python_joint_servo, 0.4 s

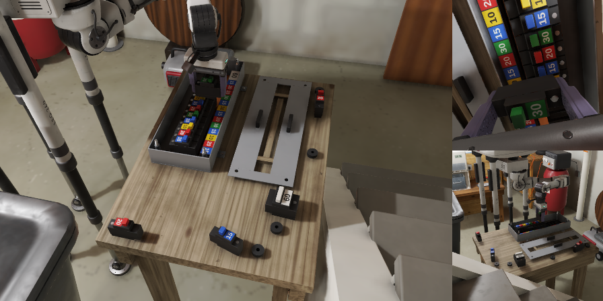R joints -59 92 79 134 81 96 27, 576 -46 123, 0 0 -100, -98 21 0, 75. Torso joints 600. Base. Camera 711 -937 856, -7 67 -74, 100 7 -4
arm.servo_j([-1.037, 1.606, 1.376, 2.345, 1.414, 1.683, 0.463])
arm.gripper.move(0.075)
torso.move(0.600)
base.move(0.000, 0.000, 0.000)

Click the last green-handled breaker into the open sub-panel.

arm.servo_j([-1.288, 1.562, 1.378, 2.414, 1.429, 1.703, 0.610])
arm.gripper.move(0.065)
